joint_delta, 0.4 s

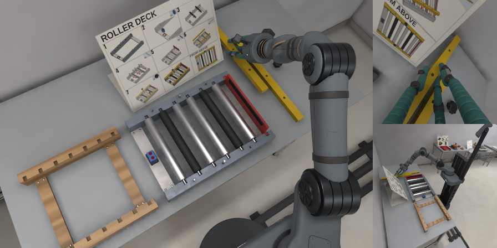R joints 44 -18 57 86 93 22 -36, 761 -291 893, 69 2 -73, 73 2 69, 34. Torso joints 767. Base. Camera 252 252 1783, 32 -23 -92, -49 -87 5

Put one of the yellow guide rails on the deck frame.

R514548364577267576627466 B500500500
